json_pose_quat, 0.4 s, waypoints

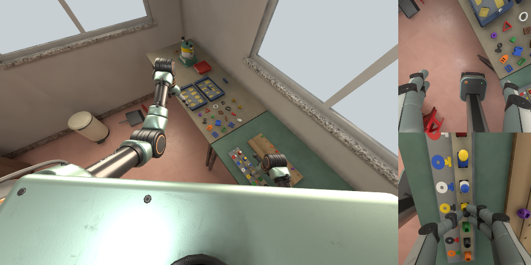R 298 -326 52, 3 -5 -100, 57 -82 6, 5, tips 0 -11 146, 12 11 147, -12 12 147. L 598 165 261, 0 0 -100, 0 -100 0, 126, tips 0 75 145, 12 -74 147, -12 -74 147. Base. Camera 118 2 853, 47 2 -88, 5 -100 0
{"right": {"position": [0.298, -0.326, 0.052], "rotation": [0.027, 0.953, 0.301, 0.008], "gripper": 0.005, "thumb": [0.000, -0.011, 0.146], "index": [0.012, 0.011, 0.147], "middle": [-0.012, 0.012, 0.147]}, "left": {"position": [0.598, 0.165, 0.261], "rotation": [0.000, -1.000, 0.000, 0.001], "gripper": 0.126, "thumb": [0.000, 0.075, 0.145], "index": [0.012, -0.074, 0.147], "middle": [-0.012, -0.074, 0.147]}, "base": [0.000, 0.000, 0.000]}

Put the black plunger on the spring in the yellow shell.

{"right": {"gripper": 0.017, "thumb": [0.000, -0.018, 0.146], "index": [0.012, 0.017, 0.147], "middle": [-0.012, 0.017, 0.146]}, "left": {"position": [0.598, 0.165, 0.262]}}
